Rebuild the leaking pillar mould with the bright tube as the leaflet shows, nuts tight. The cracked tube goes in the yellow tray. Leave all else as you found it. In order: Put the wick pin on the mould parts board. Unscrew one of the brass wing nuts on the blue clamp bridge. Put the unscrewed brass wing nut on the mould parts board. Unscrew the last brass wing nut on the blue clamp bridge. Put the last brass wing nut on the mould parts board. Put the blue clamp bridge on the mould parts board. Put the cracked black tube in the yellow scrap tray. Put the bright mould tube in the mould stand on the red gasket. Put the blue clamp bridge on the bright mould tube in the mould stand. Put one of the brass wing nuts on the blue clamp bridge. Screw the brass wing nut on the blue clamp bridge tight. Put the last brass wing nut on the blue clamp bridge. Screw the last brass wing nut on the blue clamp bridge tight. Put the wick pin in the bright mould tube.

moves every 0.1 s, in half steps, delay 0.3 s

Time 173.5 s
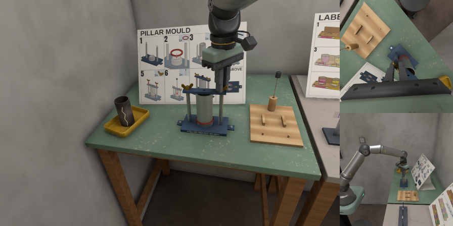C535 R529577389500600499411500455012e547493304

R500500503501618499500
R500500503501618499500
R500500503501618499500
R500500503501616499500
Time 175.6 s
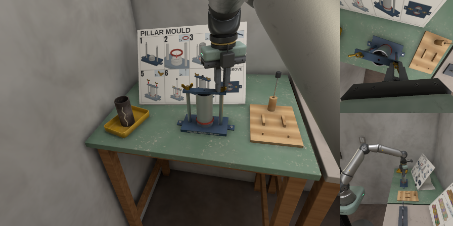C535 R529577389500600500599500513012e523496302

R500500500500480500500
R500500500500436500500
R500500500500398500500
R500500500500384500500
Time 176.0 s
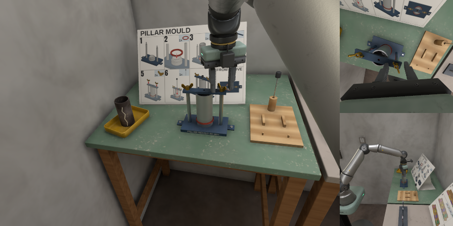C535 R529577389500600500599500515043e523496302

R500500500500384500500
R500500500500384500500
R500500500499382501500
R500500500499382501500
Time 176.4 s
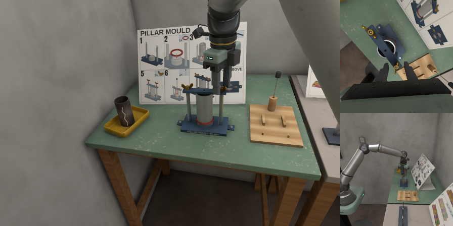C535 R529577389501600500562500579043e528495302

R500500500500384500500
R500500500500384500500
R500500500500384500500
R500500500500384500500
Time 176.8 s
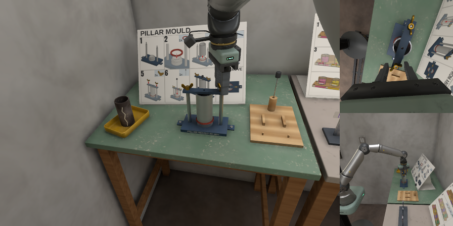C535 R529577389500600500477500597043e534493303

R500498500499382501500
R501500501499382501500
R501500499500402500460
R499500499500448500460
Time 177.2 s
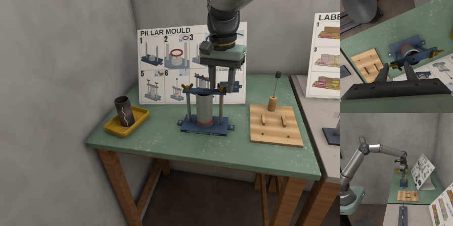C535 R529577389500600500410500543043e540492303

R500500500500486500460
R500500500500498500487
hold
hold
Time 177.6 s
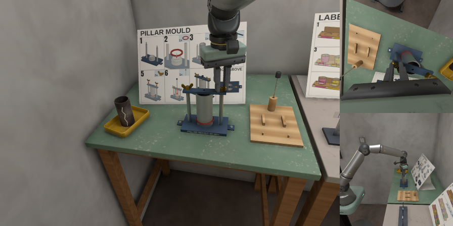C535 R529577389500600500401500487012e544492304

R500502500500520500500
R500502500500564500500
R500502500500600500500
R499502501500612500500
R499502501500614500500
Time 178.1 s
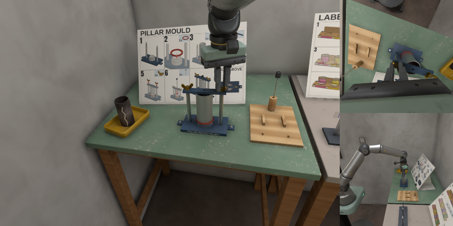C535 R529577389500600500400500493012e544492304

R499502501500614500500
R499502501500604500500
R499502501500578500500
R499502501501556499500
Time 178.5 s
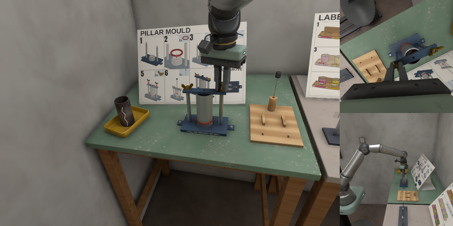C535 R529577389500600500426500567012e539493303

R499502501501550499500
R499502501500550500500
R499502501501548501500
R499502501501548501500
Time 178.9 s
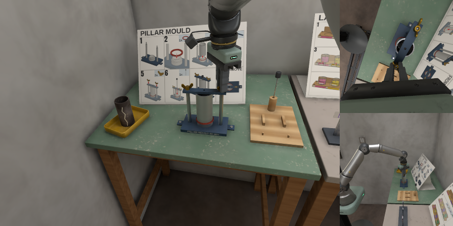C535 R529577389500600500479501598012e535493303

R499502501500550500500
R499502501500552500500
R499502501501552499500
R499502501501546499500
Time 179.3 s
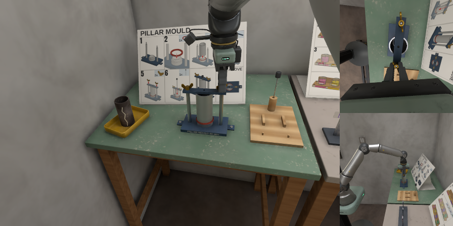C535 R529577389500600500514500599012e533493302

R499502501500534500500
R499502501500524500500
R499502501500522500500
R499502501500522500500
